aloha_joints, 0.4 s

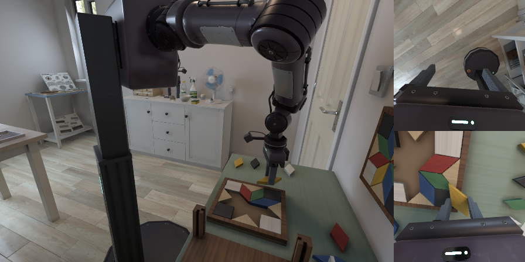R joints 47 83 -83 108 -57 -16 -28, 328 -398 61, 1 0 -100, 66 75 0, 37. L joints -11 108 -1 128 -69 7 131, 339 365 244, 0 0 -100, 0 -100 0, 110. Torso joints 835. Base. Camera -201 -740 442, 51 79 -34, 84 -54 1
[-0.190, 1.893, -0.010, 2.235, -1.212, 0.123, 2.287, 1.00, 0.824, 1.443, -1.450, 1.887, -0.987, -0.272, -0.487, 0.34, 0.835, 0.000, 0.000, 0.000]

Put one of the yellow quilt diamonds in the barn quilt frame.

[-0.191, 1.893, -0.010, 2.235, -1.211, 0.123, 2.287, 1.00, 0.762, 1.516, -1.466, 2.000, -0.923, -0.317, -0.161, 0.29, 0.835, 0.000, 0.000, 0.000]
